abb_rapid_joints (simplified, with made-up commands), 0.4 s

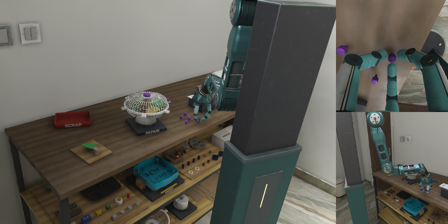R joints 19 4 89 18 -57 151, 453 -101 848, 0 0 -100, -100 -8 0, 22, tips 0 -19 153, 17 10 153, -17 10 153. Torso joints 804. Base. Camera -706 627 1530, 81 -38 -44, -39 -92 7
MoveAbsJ [19.5,3.7,89.4,18.4,-56.8,150.8], v10, fine, tool0;
g_MoveTo 22.0;
Set_thumb [0.0,-19.2,152.7];
Set_index [16.8,9.7,152.5];
Set_middle [-16.6,9.6,152.7];
Set_torso [803.9];
Set_base [0.0,0.0,0.0];

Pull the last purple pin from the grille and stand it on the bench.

MoveAbsJ [16.6,3.7,96.4,17.4,-63.5,152.9], v100, fine, tool0;
g_MoveTo 21.8;
Set_index [17.0,9.7,152.5];
Set_middle [-17.0,9.2,152.6];
